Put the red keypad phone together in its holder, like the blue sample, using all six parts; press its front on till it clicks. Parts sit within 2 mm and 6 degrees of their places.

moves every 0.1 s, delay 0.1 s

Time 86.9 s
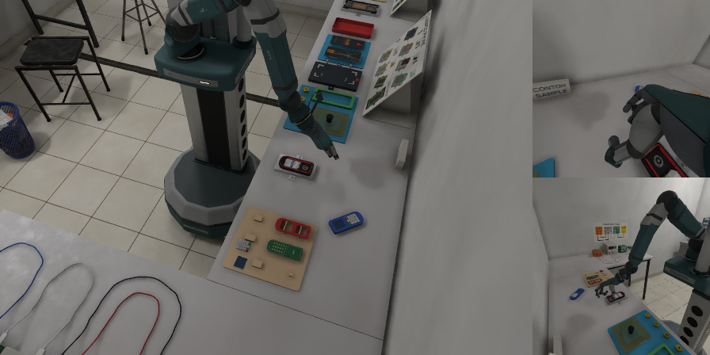C553 R564751476550584519535500406034t515513610i515580611m506543574e491629513

B479500505
hold
hold
hold
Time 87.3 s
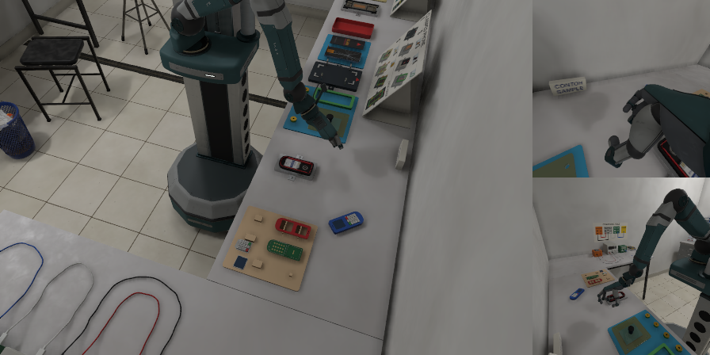C553 R566751483550584520536500407034t515513610i515580611m506543574e494629519

hold
hold
hold
hold
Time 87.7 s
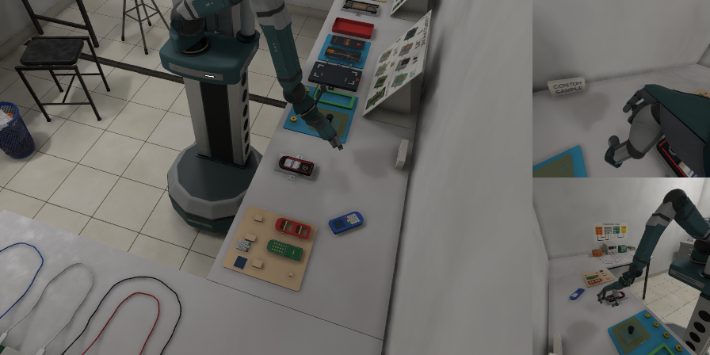C553 R566751482550584520536500407034t515513610i515580611m506543574e494629519

hold
hold
R494500490500502500500t501502500i500498500
R487500478500505500500t501509499i501492498m500500498
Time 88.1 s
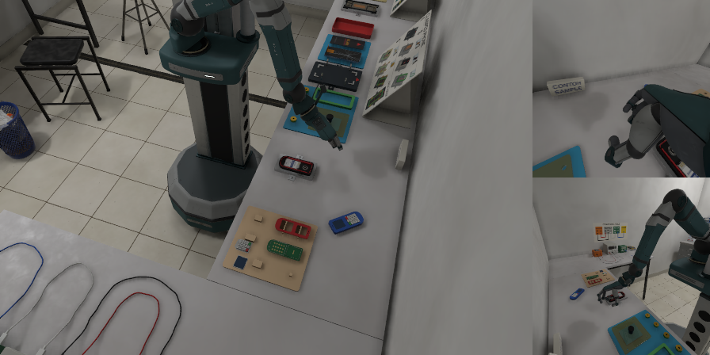C553 R566751482550584519536500407034t515513610i515580611m506543574e494629519

R479500466500508500500t500504500i500497499m500501500
R475500460500509500500t500509498i501491497m500500498
R472500456500510500500t501514496i502486495m500500497
R471500454500510500500t502515493i503486491
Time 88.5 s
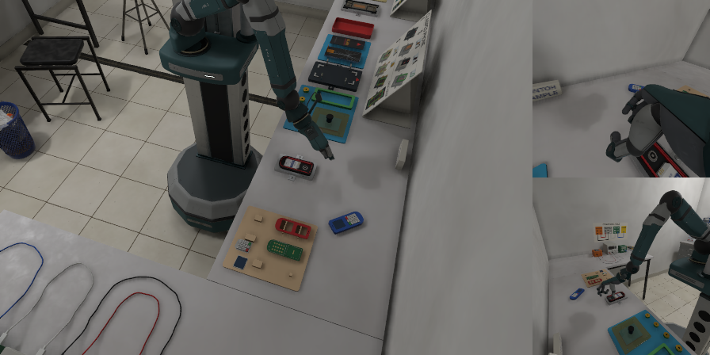C553 R558751468552584514526500403020t515522609i517571609m506544572e490630513

R471500453500510500500t501491499i499510500m500500503
R472500453499510500500t500485501m500499503
R471500453499509500500m500500503
R471500453500509500500
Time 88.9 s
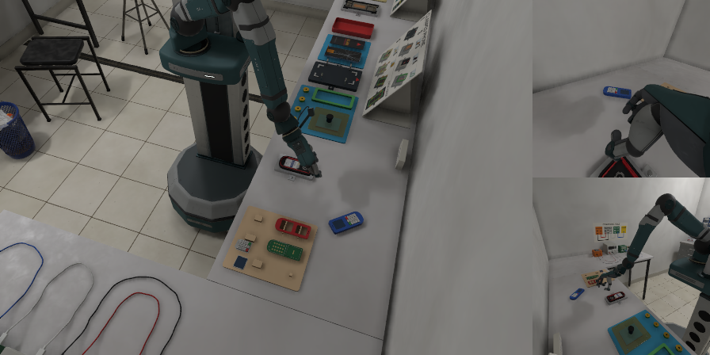C553 R547751449554584506512500401026t516518607i516576608m506543574e484631506

R470500453500509500500
R470500453500509500500
R470499453500509500500
R470500453500509500500
